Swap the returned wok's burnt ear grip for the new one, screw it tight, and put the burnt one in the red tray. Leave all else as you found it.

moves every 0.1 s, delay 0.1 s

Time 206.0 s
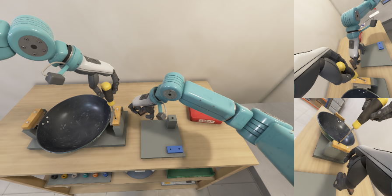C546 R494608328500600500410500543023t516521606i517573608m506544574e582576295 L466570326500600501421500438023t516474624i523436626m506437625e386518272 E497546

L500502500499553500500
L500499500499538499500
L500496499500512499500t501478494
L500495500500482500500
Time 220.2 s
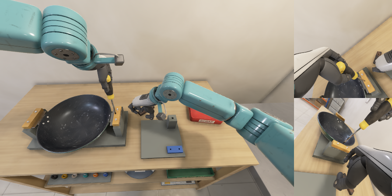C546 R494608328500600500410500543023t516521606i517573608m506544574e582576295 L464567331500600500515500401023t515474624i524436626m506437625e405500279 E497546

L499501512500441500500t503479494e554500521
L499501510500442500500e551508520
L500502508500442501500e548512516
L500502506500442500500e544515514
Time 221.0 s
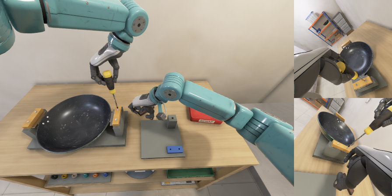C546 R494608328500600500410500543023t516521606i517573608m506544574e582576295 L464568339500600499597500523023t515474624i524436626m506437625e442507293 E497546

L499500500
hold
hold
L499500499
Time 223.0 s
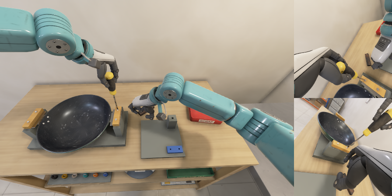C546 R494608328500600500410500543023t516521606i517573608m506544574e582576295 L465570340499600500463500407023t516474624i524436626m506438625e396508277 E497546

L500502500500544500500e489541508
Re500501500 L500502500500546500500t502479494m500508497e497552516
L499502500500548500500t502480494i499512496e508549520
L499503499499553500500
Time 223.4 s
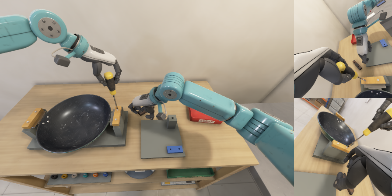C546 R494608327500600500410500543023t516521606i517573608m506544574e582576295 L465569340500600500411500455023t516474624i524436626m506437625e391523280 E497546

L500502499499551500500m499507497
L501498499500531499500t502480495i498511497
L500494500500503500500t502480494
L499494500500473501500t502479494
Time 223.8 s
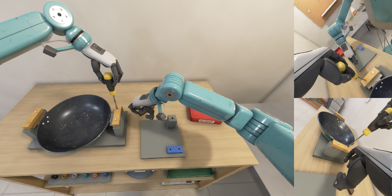C546 R494608327500600500410500543023t516521606i517573608m506544574e582576294 L465569339501600500400500508023t516474625i524436626m506437625e400533288 E497546

L499497500500453501500e473487479
L500499500500448499500
L500500501500450499500
L501499501500452499500e493477488
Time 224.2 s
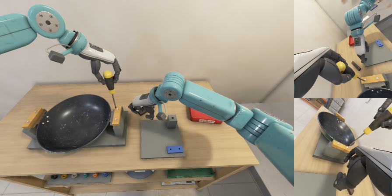C546 R494607327500600500410500543023t516521606i517573608m506544574e582576295 L464568339499600500411499455023t516474624i524436626m506437625e392528281 E497546

L500499500500452499500
L500499500500451500500e510475501
L499500501500448500500
L499499501500444500500e531477515
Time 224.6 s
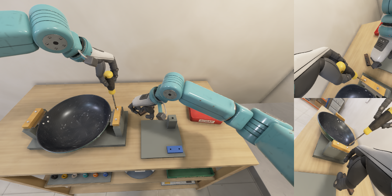C546 R494608328500600500410500543023t516521606i517573608m506544574e582576295 L464568340499600500469499405023t516474624i524436626m506437625e392519279 E497546

L499499501500441500500
L499499501501440500500e547483521
L499500500500439500500
L499500499500439500500e553492518
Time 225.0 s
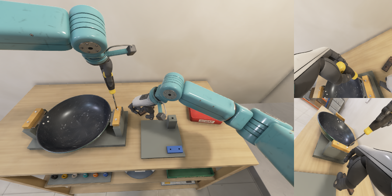C546 R494608328500600500410500543023t516521606i517573608m506544574e582576294 L463568340500600500550500413023t516474624i524436626m506437625e407511286 E497546

L500501497499439500500e556486511
L500500498500439501500e554490508
L501499498500440501500e548498506
L501500498500443500500e541507507
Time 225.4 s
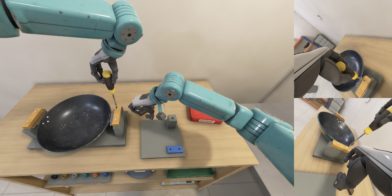C546 R494608328500600500410500543023t516521606i517573608m506544574e582576295 L463568339500600500599500484023t516474624i524436626m506437625e429506292 E497546

L501500499500462500500
L500500499500485500500
L500500499
hold
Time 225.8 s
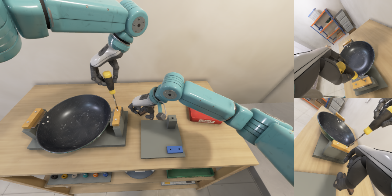C546 R494608328500600500410500543023t516521606i517573608m506544574e582576294 L463568339500600500596500528023t516474624i524436626m506437625e440509294 E497546

hold
L499500501
L498500502
L499504501
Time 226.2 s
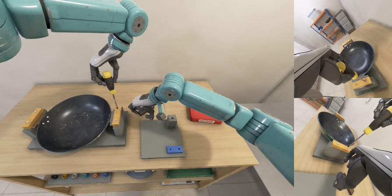C546 R494608328500600500410500543023t516521606i517573608m506544574e582576294 L463568339500600500596500528023t516474624i524436626m506437625e440509294 E497546

L500507501500505500500
L500506501500525500500
L500503502500546500500e476483491
L501503501500558500500t502479494i498513496
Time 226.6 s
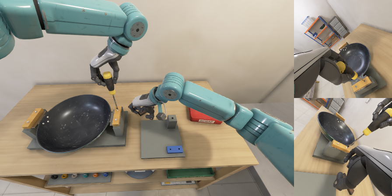C546 R494608328500600500410500543023t516521606i517573608m506544574e582576295 L463570340500600500600500505023t516474624i524436626m506437625e437508294 E497546

L502502501500561500500
L502502501499562500500t502478493m500508497e453491484
L501502500499562500500t502478494
L502502499500562500500i497513496e447505481
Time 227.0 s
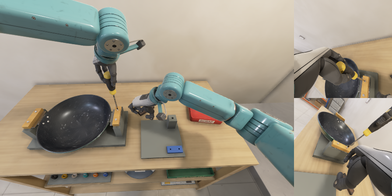C546 R494608328500600500410500543023t516521606i517573608m506544574e582576295 L464570340500600500568500427023t516474624i524436626m506437625e422502288 E497546

L502502499500561499500
L501502499500558500500e452517481
L500502499500556500500
L500502499500552500500t502479494
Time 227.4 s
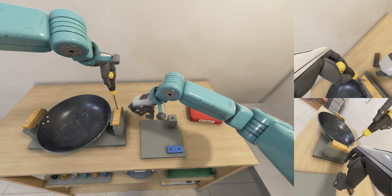C546 R494608327500600500410500543023t516521606i517573608m506544574e582576295 L465569340500600500499500400023t516474625i523436626m506437625e401506280 E497546

L500502500500547499500
L500502500500545499500
L500502500500545500500e492535507
Re499500500 L500502500500546500500e500545515
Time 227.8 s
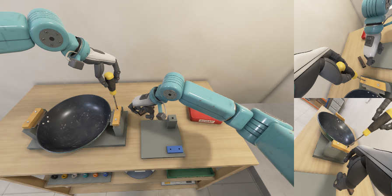C546 R494608328500600500410500543023t516521606i517573608m506544574e582576295 L465569339500600500429500430023t516474625i523436626m506437625e392515277 E497546

L499502500499549500500e512548522
L499502500499555500500
L499501499500550499500
L500497499
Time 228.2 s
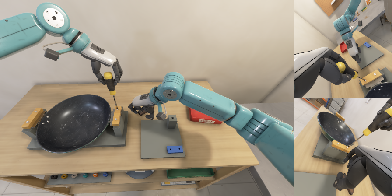C546 R494608327500600500410500543023t516521606i517573608m506544574e582576295 L465569339499600500401499485023t516474625i523436626m506437625e396532285 E497546

L500494500500497500500
L499495500500468501500
L499498500500452501500
L500499500500448500500e477483479
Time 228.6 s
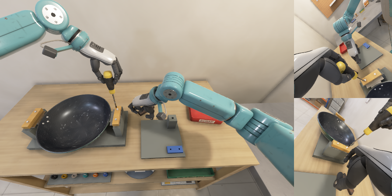C546 R494607327500600500410500543023t516521606i517573608m506544574e582576294 L464568339499600500402499479023t515474625i523436626m506437625e396532286 E497546

L501499501500450499500
L501499501500452499500t501480494i499512496m500507498
L500500500500452499500e503479497
L499500501500450499500
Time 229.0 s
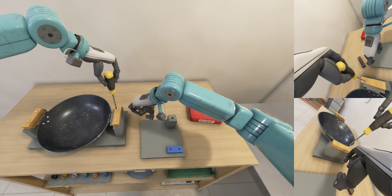C546 R494608328500600500410500543023t516521606i517573608m506544574e582576294 L465568340499600500440499420023t515474624i524436626m506437626e390526279 E497546

L499499501500447500500e522478511
L499499501500444500500t502481495m500508497
L499499501501441500500e541479520
L499500501501440500500t503481495
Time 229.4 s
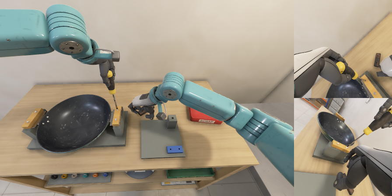C546 R494607327500600500410500543023t516521606i517573608m506544574e582576295 L464568340500600499502499400023t514474624i524436626m506437626e398517283 E497546

L499499500500439500500m500507497
L500501498499439500500e554485515
L500501498499439500500e559473506
L499499498500439501500e555484505
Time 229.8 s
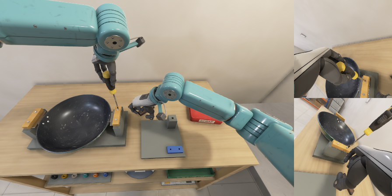C546 R494608327500600500410500543023t516521606i517573608m506544574e582576294 L464568340501600500578499437023t515474625i524436626m507437626e418511291 E497546

L499498498500439501500e546503508
L500501498499446500500e538507506
L501500499500467500500
hold
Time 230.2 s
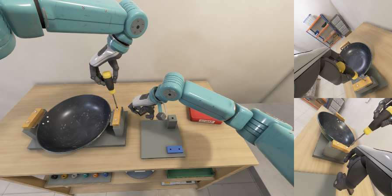C546 R494608327500600500410500543023t516521606i517573608m506544574e582576294 L463568339500600500597500524023t515474625i524436626m507437626e438508294 E497546

hold
hold
hold
L500500499t504481495m499507497
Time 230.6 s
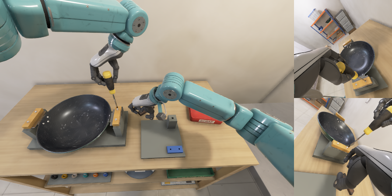C546 R494608327500600500410500543023t516521606i517573608m506544574e582576294 L463568339500600500596500528023t515474625i524436626m507437626e440509294 E497546

L499501499
L499504499e500498499
L499507500500505500500
L500505501500525500500t503479494m500507497
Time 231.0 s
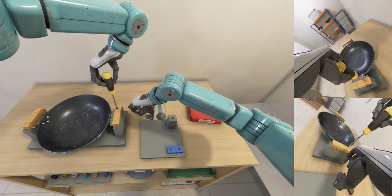C546 R494608327500600500410500543023t516521606i517573608m506544574e582576294 L463569338500600500596500527023t516474625i524436626m506437625e440508294 E497546

L500503502500546500500
L500503502500558500500e466481487
L500502502500561500500
L501502502499562500500i497513496m499508497
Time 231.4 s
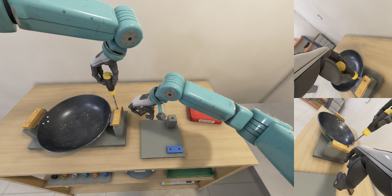C546 R494608328500600500410500543023t516521606i517573608m506544574e582576295 L463570339500600501596500473023t516474625i524436626m507437625e431503291 E497546

L502502502499562500500t502478493e449500484
L502502501500562500500i498513496
L502502500500561500500e447511480
L501502499500558500500
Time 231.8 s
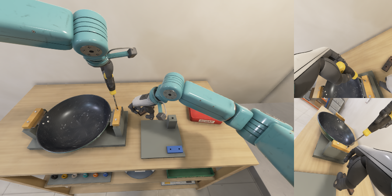C546 R494608328500600500410500543023t516521606i517573608m506544574e582576295 L464570340500600500530500405023t516474624i524436626m506437625e411502284 E497546

L501502499500555500500
L501502499500552499500e470522489
L500502500500548499500
L500502500500545500500
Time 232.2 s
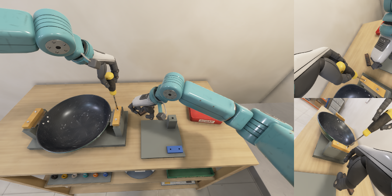C546 R494608328500600500410500543023t516521606i517573608m506544574e582576295 L465570340500600500455500411023t516474624i524436626m506437625e395509277 E497546

L500502500500545500500e491543510
L500502500500546500500e498554516
L498502500499549500500e510547520
L499502499499553500500
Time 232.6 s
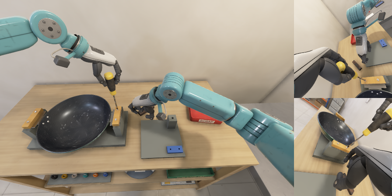C546 R494608327500600500410500543023t516521606i517573608m506544574e582576294 L465570339499600501410500457023t516474624i524436626m506437625e391525280 E497546

L500501499499549499500
L501497499500528499500
L500494500500500500500
L499495501500471501500
